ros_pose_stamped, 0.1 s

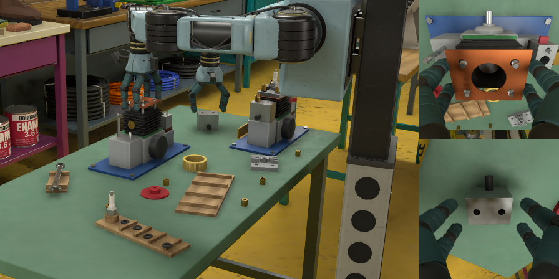R 420 -359 74, 0 0 -100, 91 43 0, 75, tips 19 -46 131, 19 46 131, -19 46 132, -19 -46 132. L 510 -28 166, -1 0 -100, -19 -98 1, 91, tips 19 53 131, 19 -54 132, -19 -54 131, -19 54 132. Base. Camera -150 1585 648, 26 -91 -32, -96 -29 3
right_pose: {position: {x: 0.4197, y: -0.3590, z: 0.0739}, orientation: {x: 0.536, y: 0.844, z: 0.001, w: 0.000}}
right_gripper: {position: 0.0754}
right_thumb: {thumb_x: 0.0186, thumb_y: -0.0459, thumb_z: 0.1311}
right_index: {index_x: 0.0186, index_y: 0.0457, index_z: 0.1313}
right_middle: {middle_x: -0.0186, middle_y: 0.0460, middle_z: 0.1315}
right_ring: {ring_x: -0.0186, ring_y: -0.0456, ring_z: 0.1316}
left_pose: {position: {x: 0.5102, y: -0.0282, z: 0.1662}, orientation: {x: 0.996, y: -0.094, z: -0.006, w: 0.002}}
left_gripper: {position: 0.0909}
left_thumb: {thumb_x: 0.0185, thumb_y: 0.0528, thumb_z: 0.1311}
left_index: {index_x: 0.0186, index_y: -0.0542, index_z: 0.1317}
left_middle: {middle_x: -0.0186, middle_y: -0.0537, middle_z: 0.1312}
left_ring: {ring_x: -0.0186, ring_y: 0.0536, ring_z: 0.1319}
base: {forward: 0.0000, left: 0.0000, turn_left: 0.000}

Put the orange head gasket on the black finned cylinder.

right_pose: {position: {x: 0.4197, y: -0.3596, z: 0.0632}, orientation: {x: 0.536, y: 0.844, z: 0.001, w: 0.000}}
right_gripper: {position: 0.0759}
right_thumb: {thumb_x: 0.0186, thumb_y: -0.0457, thumb_z: 0.1313}
right_index: {index_x: 0.0186, index_y: 0.0456, index_z: 0.1315}
right_middle: {middle_x: -0.0186, middle_y: 0.0464, middle_z: 0.1316}
right_ring: {ring_x: -0.0186, ring_y: -0.0460, ring_z: 0.1316}
left_pose: {position: {x: 0.5096, y: -0.0282, z: 0.1573}, orientation: {x: 0.996, y: -0.093, z: -0.006, w: 0.002}}
left_gripper: {position: 0.0759}
left_thumb: {thumb_x: 0.0185, thumb_y: 0.0433, thumb_z: 0.1320}
left_index: {index_x: 0.0186, index_y: -0.0406, index_z: 0.1335}
left_middle: {middle_x: -0.0186, middle_y: -0.0386, middle_z: 0.1329}
left_ring: {ring_x: -0.0186, ring_y: 0.0411, ring_z: 0.1334}
base: {forward: 0.0000, left: -0.0001, turn_left: 0.000}
